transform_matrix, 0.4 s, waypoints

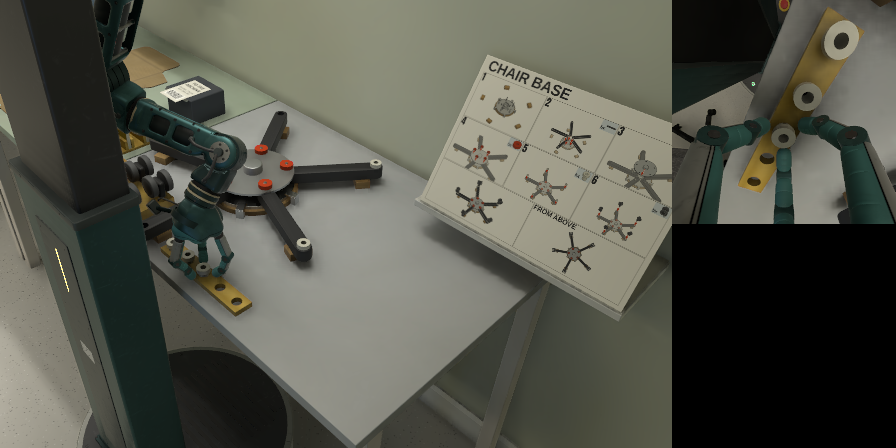R 53 -82 810, 0 0 -100, 100 -6 0, 37, tips 0 -27 153, 23 14 153, -23 13 152. Base. Camera -430 -895 1640, 57 55 -61, 71 -70 4
matrix: 0.063 0.998 0.004 0.053 0.998 -0.063 0.000 -0.082 0.000 0.004 -1.000 0.810; gripper: 0.037; thumb: 0.000 -0.027 0.153; index: 0.023 0.014 0.153; middle: -0.023 0.013 0.152
base: 0.000 0.000 0.000

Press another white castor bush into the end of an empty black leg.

gripper: 0.014; thumb: 0.000 -0.014 0.150; index: 0.010 0.006 0.149; middle: -0.011 0.006 0.149
